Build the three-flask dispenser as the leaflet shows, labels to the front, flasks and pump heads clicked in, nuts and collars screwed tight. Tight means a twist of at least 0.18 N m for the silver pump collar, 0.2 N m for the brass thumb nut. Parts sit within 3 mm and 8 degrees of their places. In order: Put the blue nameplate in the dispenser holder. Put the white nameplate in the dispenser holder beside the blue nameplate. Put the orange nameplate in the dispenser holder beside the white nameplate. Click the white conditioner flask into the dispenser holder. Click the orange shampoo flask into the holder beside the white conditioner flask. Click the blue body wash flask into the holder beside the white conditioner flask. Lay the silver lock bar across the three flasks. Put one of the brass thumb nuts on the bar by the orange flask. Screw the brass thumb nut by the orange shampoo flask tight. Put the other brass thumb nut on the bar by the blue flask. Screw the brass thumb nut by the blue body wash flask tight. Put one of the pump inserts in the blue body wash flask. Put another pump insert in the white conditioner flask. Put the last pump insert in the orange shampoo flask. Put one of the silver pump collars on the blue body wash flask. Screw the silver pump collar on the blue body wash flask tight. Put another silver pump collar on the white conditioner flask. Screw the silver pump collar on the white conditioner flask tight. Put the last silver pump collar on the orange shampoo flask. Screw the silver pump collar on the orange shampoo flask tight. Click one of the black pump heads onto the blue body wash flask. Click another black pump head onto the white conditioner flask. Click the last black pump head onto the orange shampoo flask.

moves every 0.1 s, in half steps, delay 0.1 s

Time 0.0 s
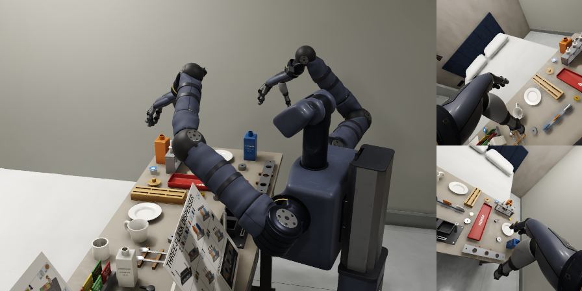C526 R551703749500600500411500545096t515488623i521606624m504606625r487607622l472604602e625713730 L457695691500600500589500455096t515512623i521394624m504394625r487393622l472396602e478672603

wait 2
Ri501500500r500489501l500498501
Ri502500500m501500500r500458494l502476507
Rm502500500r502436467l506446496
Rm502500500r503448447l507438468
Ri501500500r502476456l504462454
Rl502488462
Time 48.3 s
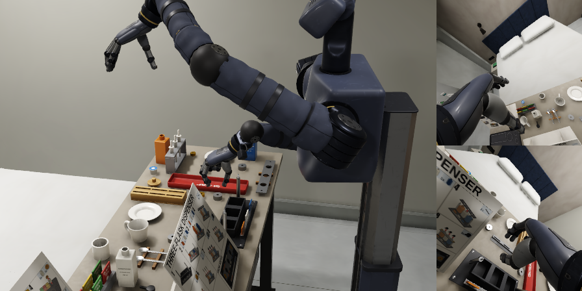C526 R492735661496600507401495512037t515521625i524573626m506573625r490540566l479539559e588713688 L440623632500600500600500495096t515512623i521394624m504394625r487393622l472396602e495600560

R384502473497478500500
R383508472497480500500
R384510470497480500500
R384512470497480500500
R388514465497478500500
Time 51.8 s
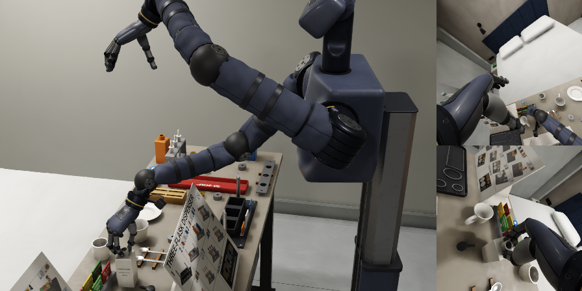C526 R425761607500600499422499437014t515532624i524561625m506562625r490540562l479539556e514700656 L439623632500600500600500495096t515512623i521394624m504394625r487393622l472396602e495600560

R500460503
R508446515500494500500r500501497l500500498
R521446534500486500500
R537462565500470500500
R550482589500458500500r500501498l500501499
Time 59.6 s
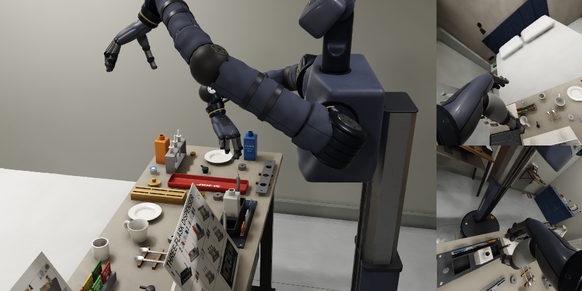C526 R508720688501600499552499415036t515521624i524573626m506573626r490540566l478539560e565670731 L439623632500600500600500495096t515512623i521394624m504394625r487393622l472396602e495600560

R500482500
R500494500
hold
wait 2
B500500504
B500500510
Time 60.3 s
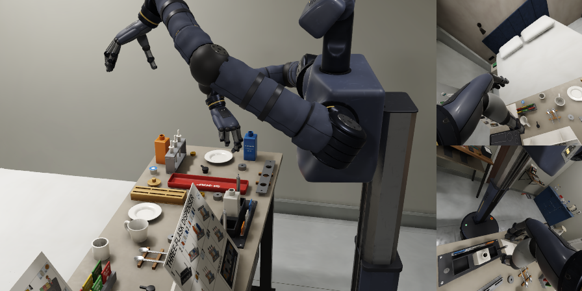C526 R508715688502600499552498415036t515521624i524573626m506573626r490540566l478539560e565668732 L439623632500600500600500495096t515512623i521394624m504394625r487393622l472396602e495600560

B500500518
B500500526
R498500496 B500500533
L500500494 B500500540
B500500546
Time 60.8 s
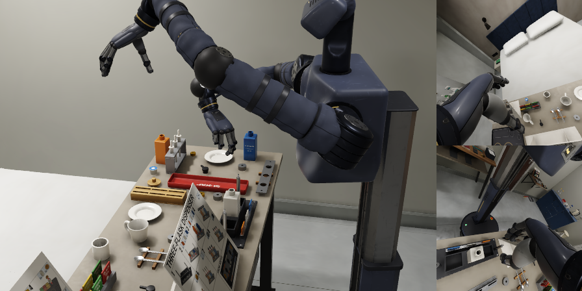C526 R502715682502600499559498419036t515521624i524573626m506573626r490540566l478539560e555668730 L437623621500600500600500502096t515512623i521394624m504394625r487393622l472396602e498600553

B500500552
B500500557
B500500563
R500498497 B500500567
L501498496 B500500571
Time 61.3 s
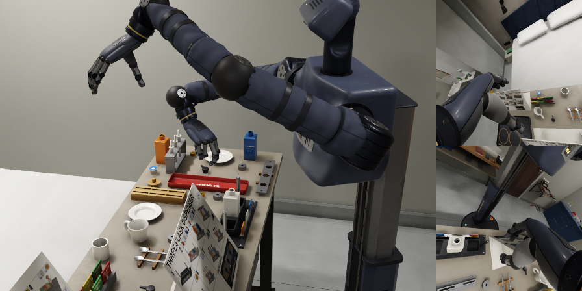C526 R486715663502600499574498433036t515521624i524573626m506573626r490540566l478539560e528668721 L435623591500600500597500523096t515512623i521394624m504394625r487393622l472396602e509600536

B500500575
R501500498 B500500578
L501500498 B500500581
B500500582
B500500583
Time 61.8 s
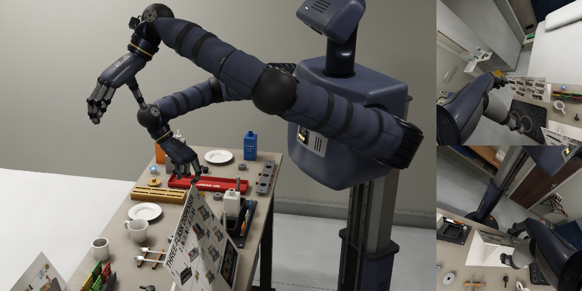C526 R471715632502600500590498456036t515521624i524573626m506573626r490540566l478539560e495669699 L443623548500600500587500549096t515512623i521394624m504394625r487393622l472396602e529600517

B500500584
B500500584
B500500582
B500500580
B500500578
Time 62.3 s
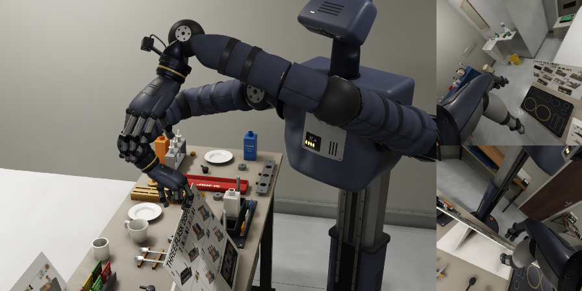C526 R466715594502600501599498487036t515521624i524573626m506573626r490540566l478539560e468669666 L466623506500600500567500574096t515512623i521394624m504394625r487393622l472396602e557600503

B500500576
B500500572
B500500567
B500500562
B500500557
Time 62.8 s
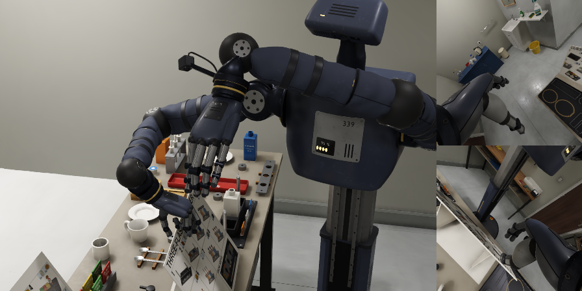C526 R472715561502600501599498515036t515521624i524573626m506573626r490540566l478539560e454669631 L496623476500600500544500590096t515512623i521394624m504394625r487393622l472396602e584600499

B500500552
R500500503 B500500546
B500500539
L497500503 B500500532
R499500502 B500500525
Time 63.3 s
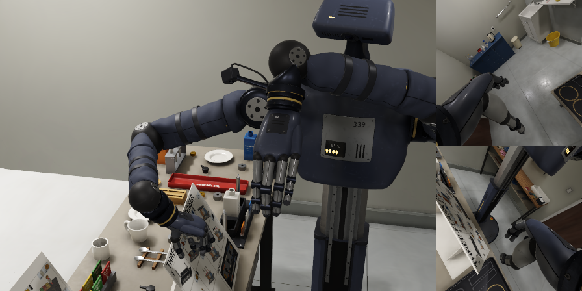C526 R481715541501600502594498533036t515521624i524573626m506573626r490540566l478539560e450668605 L521623462500600500526500596096t515512623i521394624m504394625r487393622l472396602e603600501

B500500518
R497500503 L497498503 B500500510
B499500504
B493500500
B482500499
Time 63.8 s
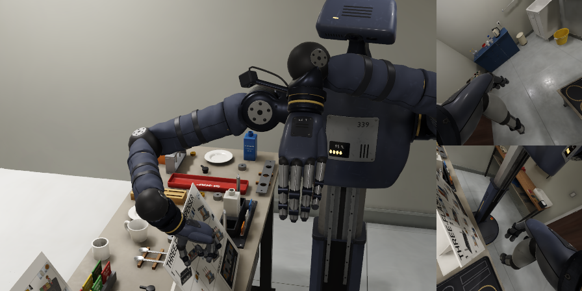C526 R484715535501600502592498539036t515521624i524573626m506573626r490540566l478539560e449668598 L528623458500600500520500598096t515512623i521394624m504394625r487393622l472396602e608600502

B471500499
L504494514 B461500500
B452500500
B445500500
B439500500
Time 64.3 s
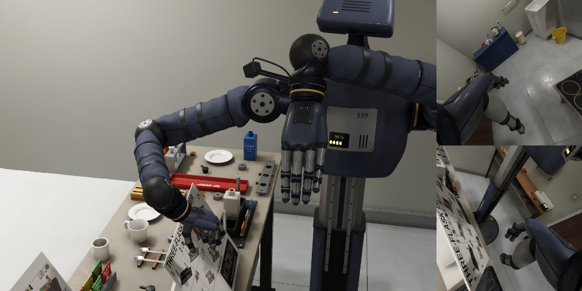C526 R487715549501600502592498539036t515521624i524573626m506573626r490540566l478539560e453668615 L531624472500600500520500598096t515512623i521394624m504394625r487393622l472396602e611600519

B435500500
B434500500
B434500500
B436500500
B441500500
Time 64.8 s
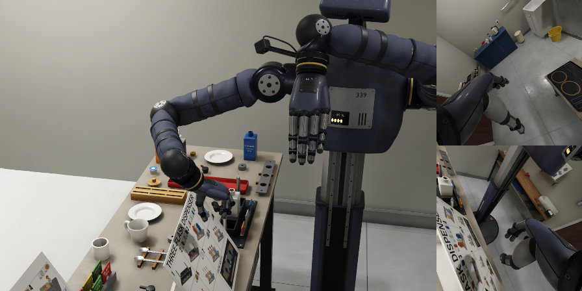C526 R495715586501600501592498539036t515521624i524573626m506573626r490540566l478539560e460668649 L539623510500600500521500598096t515512623i521394624m504394625r487393622l472396602e619600553

B447500500
B454500500
B464500500
B474500500
B485500500
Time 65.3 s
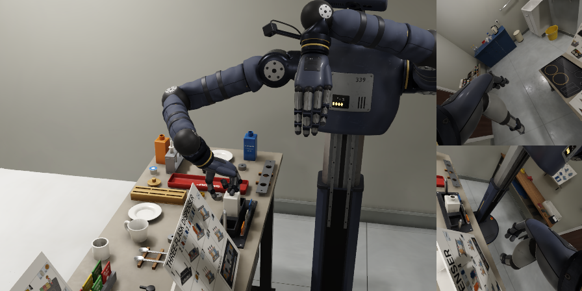C526 R500715612501600501592498539036t515521624i524573626m506573626r490540566l478539560e465668675 L544623535500600500520500598096t515512623i521394624m504394625r487393622l472396602e624600580

B495500499
B500500494
B501500486
B500500477
B500500469
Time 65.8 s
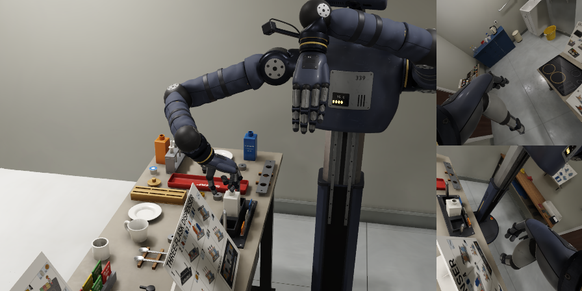C526 R500715618501600502593498537036t515521624i524573626m506573626r490540566l478539560e466668682 L543624540500600500522500597096t515512623i521394624m504394625r487393622l472396602e623600583

R499498507 L498496512 B500500461
B500500454
B500500448
L498502496 B500500442
R500500500 L498500499 B500500436
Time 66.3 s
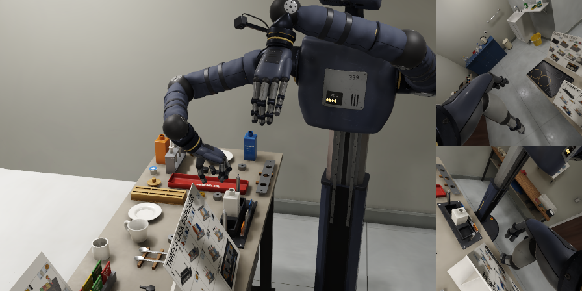C526 R492715635502600501598498522036t515521624i524573626m506573626r490540566l478539560e468668703 L522623552500600500537500593096t515512623i521394624m504394625r487393622l472396602e608600581

B500500431
R500500506 L499498507 B500500427
B500500423
B500500420
B500500419
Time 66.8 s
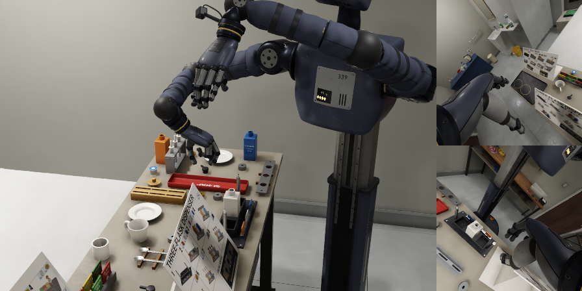C526 R484715666502600501600498496036t515521624i524573626m506573626r490540566l478539560e480668737 L491623578500600500560500580096t515512623i521394624m504394625r487393622l472396602e582600583

B500500418
R502498501 B500500418
B500500418
B500500420
B500500422
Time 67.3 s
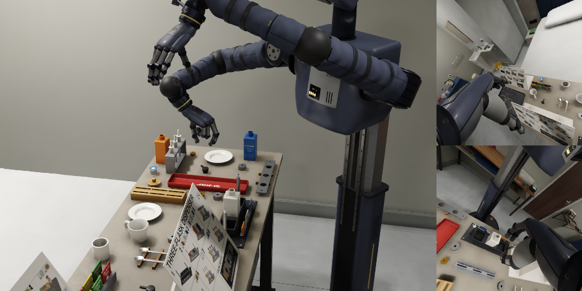C526 R485715699502600500595498468036t515521624i524573626m506573626r490540566l478539560e503667772 L467623613500600500580500560096t515512623i521394624m504394625r487393622l472396602e554600594

B500500425
B500500429
B500500435
B500500440
R500500497 B500500446
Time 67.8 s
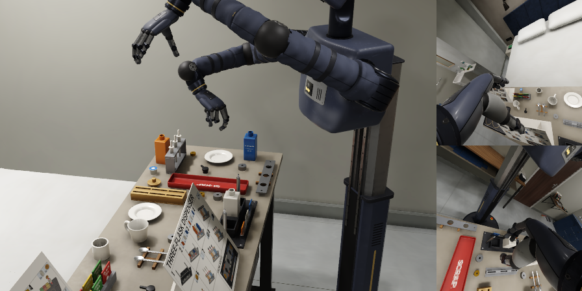C526 R496715732502600500582498443036t515521624i524573626m506573626r490540566l478539560e533667796 L454623653500600500594500535096t515512623i521394624m504394625r487393622l472396602e532600611

B500500452
L501500496 B500500460
B500500467
B500500475
B500500484
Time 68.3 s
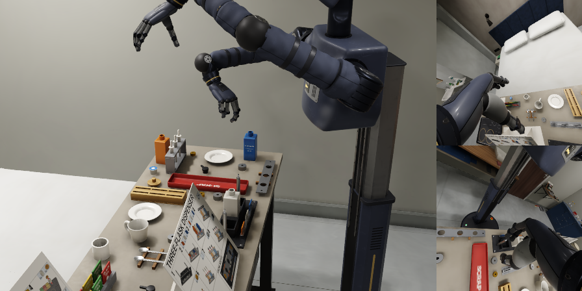C526 R508715751502600499569498428036t515521624i524573626m506573626r490540566l478539560e554668806 L452623683500600500599500516096t515512623i521394624m504394625r487393622l472396602e522600624

R498498496 L500500494 B500500492
hold
R500500497
hold
hold
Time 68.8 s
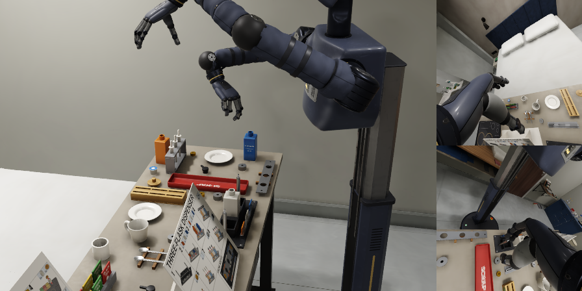C526 R510715754502600499567498426036t515521624i524573626m506573626r490540566l478539560e558668807 L453623687500600500599500513096t515512623i521394624m504394625r487393622l472396602e520600626

hold
R489506509500516500500t500498500i500501500m500502500
R476512519500534500500
R463520529500552500500
R452524538500566500500
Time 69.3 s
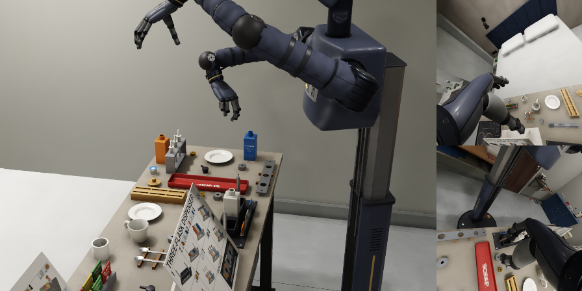C526 R508716756502600499557498418039t515520624i524574626m506574626r490540566l478539560e559667808 L453623687500600500599500513096t515512623i521394624m504394625r487393622l472396602e520600626

R444530544502578501500
R439532548502584501500
R439532548500586503500
R439530548500586503500
R437532549502586501500
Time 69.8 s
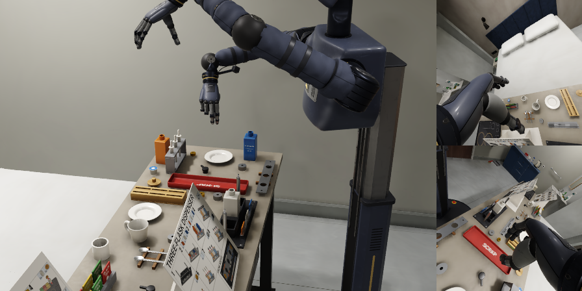C526 R493724768501600498489498401040t515519624i524574626m506575626r490540566l478539560e566662811 L453623687500600500599500513096t515512623i521394624m504394625r487393622l472396602e520600626

R436532548502586501500
R437532546502586501500e503492503
R439532548502586501500
R439532548502586501500
R438530545502584501500
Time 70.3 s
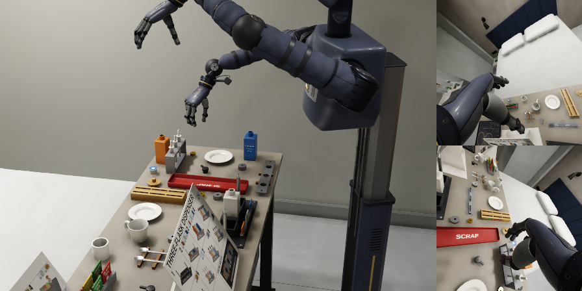C526 R478732780500600499425499434040t515519624i524574626m506575626r490540566l478539560e568661811 L453623687500600500599500513096t515512623i521394624m504394625r487393622l472396602e520600626

R438530545502584501500e482560477
R438532545502586501500e480588462
R437534546503588500500
R434532547504588501500
R434532547504588501500
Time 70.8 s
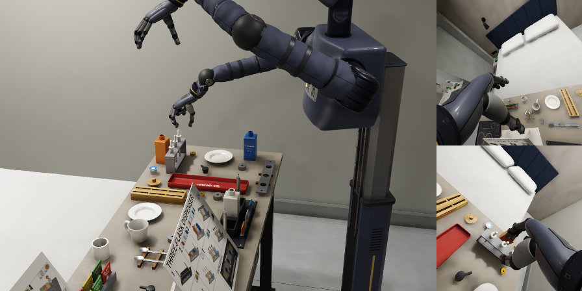C526 R460742794500600499401501515040t515519624i524574626m506575626r490540566l478539560e561678804 L453623687500600500599500513096t515512623i521394624m504394625r487393622l472396602e520600626

R437530546503586500500
R441528542503580500500
R446526536503572500500
R458520528503558500500
R470512520503542500500
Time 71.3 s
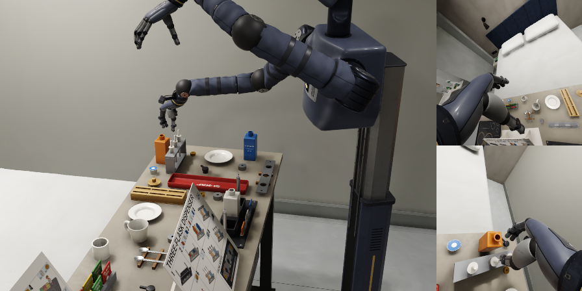C526 R445749806500600499434501575040t515519624i524574626m506575626r490540566l478539560e539692783 L452623687500600500599500513096t515512623i521394624m504394625r487393622l472396602e520600626

R482504509503522500500
hold
hold
hold
hold
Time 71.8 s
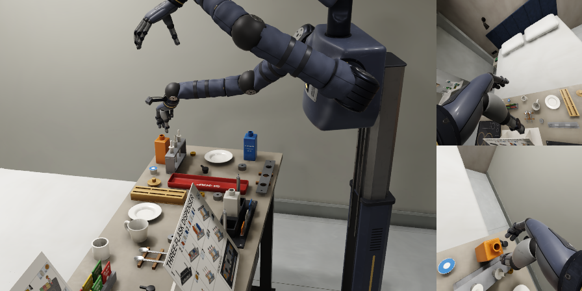C526 R439752809500600500456500590040t515519624i524574626m506575626r490540566l478539560e530691776 L452623687500600500599500513096t515512623i521394624m504394625r487393622l472396602e520600626

R494510495
R488520490502500501500
R486528488
R489532491t500505500i500494500m500495500
R494528495t500513500i500486500m500487500
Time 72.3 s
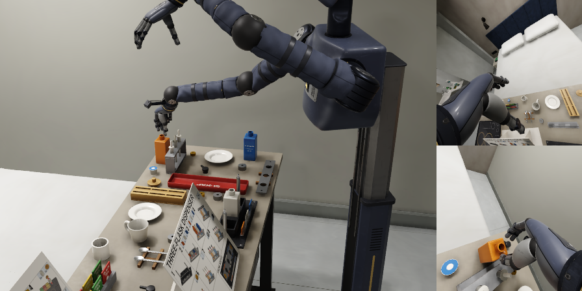C526 R437756808500600500456500590040t515519624i524574626m506575626r490540566l478539560e527691773 L452623687500600500599500513096t515512623i521394624m504394625r487393622l472396602e520600626

R498522499i500486500m500487500
R501514498t500512500i500492499m500488499
Rt500499500i500497499
Rt501505498i499495498m500497498
Rt502515495i498490497m499494497r500500498l501500498
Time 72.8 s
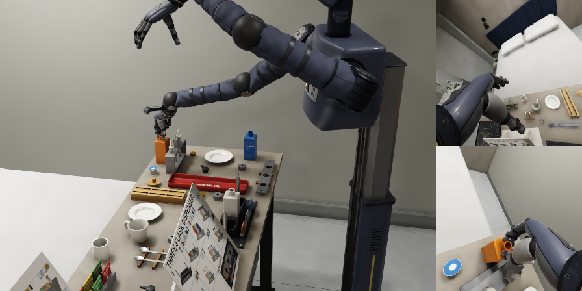C526 R436761807500600500455499590017t515529625i524562626m507562626r490540566l478539560e525691770 L453623687500600500599500513096t515512623i521394624m504394625r487393622l472396602e520600626

Rt503524491i498488496m499492495r500500497
Rm499491496l501500497
Ri498487496m500490496r500500497
Rr500500497l501500498
Rt502522492l500500498
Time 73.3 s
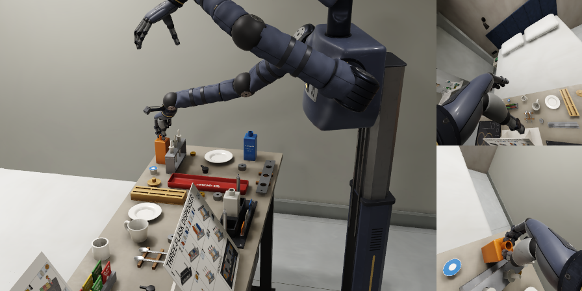C526 R437761807500600501455499590015t515531624i525560626m506561625r491540563l479540557e525691770 L452623687500600500599500513096t515512623i521394624m504394625r487393622l472396602e520600626

Rt502523492r500500497l500500498
R499500502i497487495l500500498
R500500503t503524491i497486495m499489495r499500497l500501498
Rt503525491r499501498l500501498
hold
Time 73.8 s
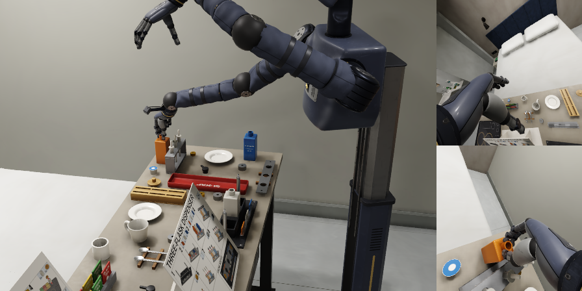C526 R437761807500600501455499590014t514531624i525559626m506561625r490540558l479540553e525691770 L453623687500600500599500513096t515512623i521394624m504394625r487393622l472396602e520600626

hold
R500480500t504525491r500501499l500501499
R500458500
R500432500
R503418497r500501499l500500499
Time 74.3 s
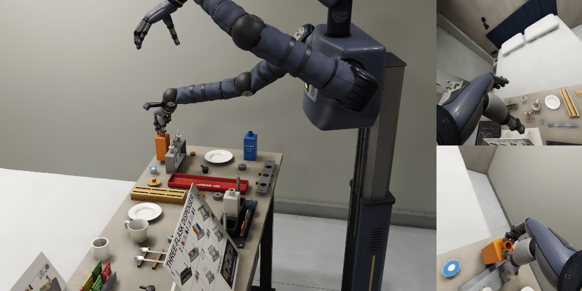C526 R437755808500600501456499590014t514531624i525559626m506561625r490542557l478542552e526691772 L452623687500600500599500513096t515512623i521394624m504394625r487393622l472396602e520600626

R504410493e516488534
R506410490
R509412484
R511414478
R515418470
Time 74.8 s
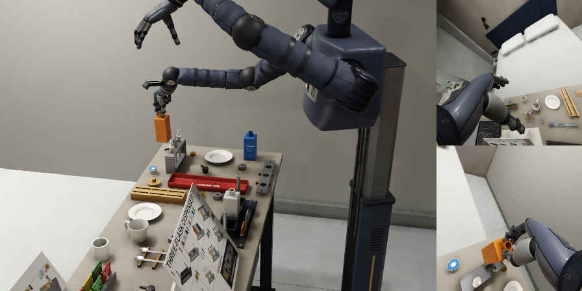C526 R438731805499600501456499590014t514531624i525559626m506561625r490542556l478541551e531688780 L452623687500600500599500513096t515512623i521394624m504394625r487393622l472396602e520600626

R517422462
R523428451
R526436444
R530448436t505525491i496486494r500501500
R533458433498498499500e504502501
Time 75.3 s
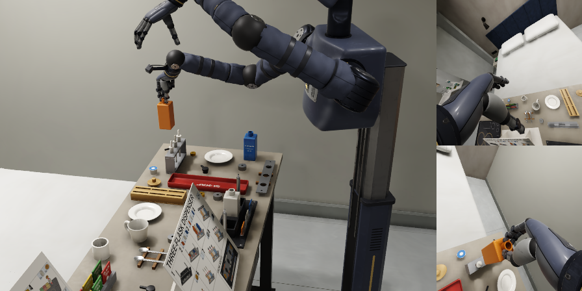C526 R443713794499600501455499590014t514531624i525559626m506561625r490542556l478541551e532687783 L453623687500600500599500513096t515512623i521394624m504394625r487393622l472396602e520600626

R529472438498480499500
R525482445498460499500
R525488448500438500500
R528492445500422500500
R531494442498416499500
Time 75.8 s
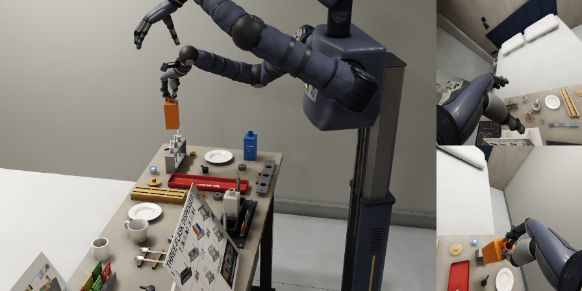C526 R451706778499600501432499574014t515530624i524560626m506561625r490543556l478541551e539688787 L452623687500600500599500513096t515512623i521394624m504394625r487393622l472396602e520600626

R530496436498414499500
R534502429500414500500
R537506422500416500500
R542510410498422499500
R548512397498426499500
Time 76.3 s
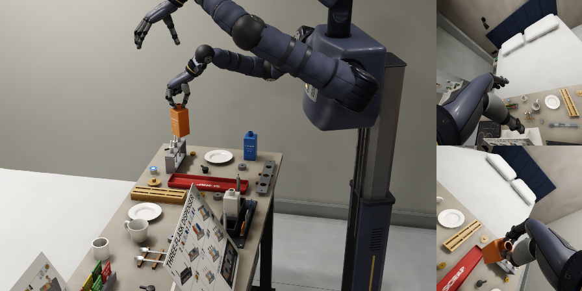C526 R461706758499600501400499496014t515530624i524560626m506561625r490543556l478541551e551685796 L453623687500600500599500513096t515512623i521394624m504394625r487393622l472396602e520600626

R552512392498426499500
R552512392497426500500t503525491m500490496
R550514391497426500500
R552514389498428499500
R552512389498428499500
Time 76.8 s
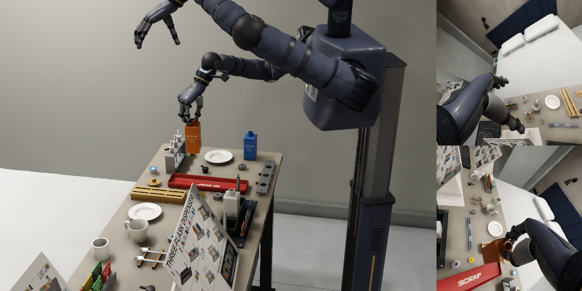C526 R475710729499600501426500433014t515531624i524560626m506561625r490543556l478541551e550686795 L453623687500600500599500513096t515512623i521394624m504394625r487393622l472396602e520600626

R550514391498428499500
R550514391498426499500
R552512389498426499500
R553512390498428499500
R551512396498428499500
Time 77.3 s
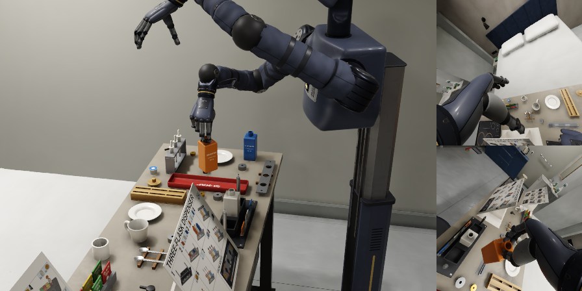C526 R488713702499600501478501402014t515531624i524560626m506561625r490543556l478541551e538692783 L453623687500600500599500513096t515512623i521394624m504394625r487393622l472396602e520600626

R538510417500424500500
R528508439500422500500
R523510454498436499500
R522518456498458499500
R526534451500480500500
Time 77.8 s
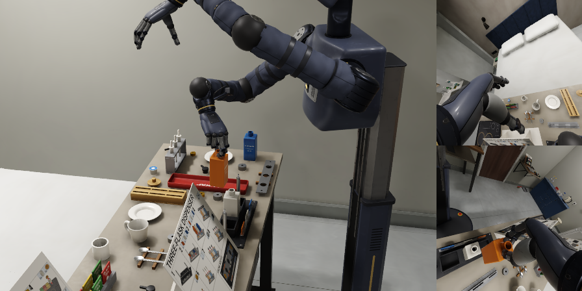C526 R499717680500600500548500412014t515531624i524560626m506561625r490543556l478541551e524694764 L452623687500600500599500513096t515512623i521394624m504394625r487393622l472396602e520600626

R527552447500494500500
R522568456
R515578470
R507582485
R504582495t502525491
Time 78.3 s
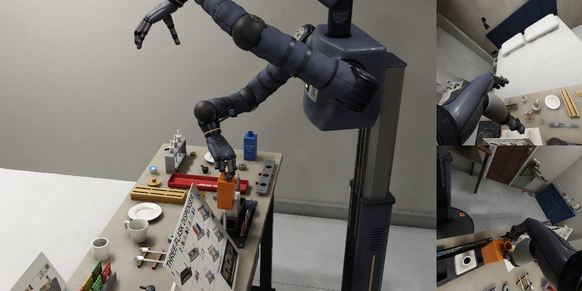C526 R504734669500600501553500415014t515531624i524560626m506561625r490543556l478541551e526700755 L453623686500600500599500513096t515512623i521394624m504394625r487393622l472396602e520600626

R502568501
R500546500
R500522500
hold
hold
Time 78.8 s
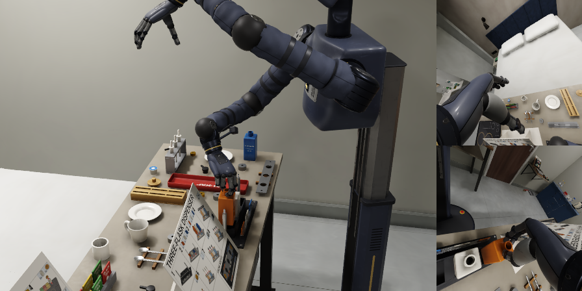C526 R504747669500600500553500415014t513531624i524560625m506561625r490543556l478541551e530704754 L453623687500600500599500513096t515512623i521394624m504394625r487393622l472396602e520600626

hold
R503502500500504500500
R505506497500506500500
R505510497
R501512498500502500500
R500514500
